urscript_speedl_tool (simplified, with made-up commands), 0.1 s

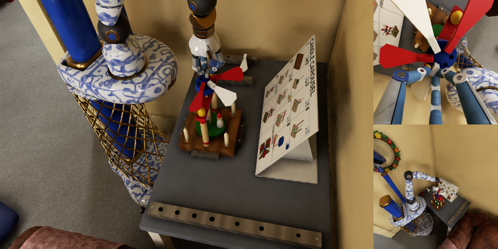R -32 635 767, -6 99 13, -95 -9 29, 5, tips 0 -20 145, 6 3 146, -5 3 145. Base. Camera 1694, -11 75 65, 99 14 0

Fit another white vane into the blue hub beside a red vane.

speedl(in_tool([0.000, 0.000, 0.000, 0.00, 0.00, 0.00]), a=5)
rq_move(237)
set_thumb([0.000, 0.000, 0.000])
set_index([0.000, 0.000, 0.000])
set_middle([0.000, 0.000, 0.000])
set_base([0.000, 0.000, 0.00])
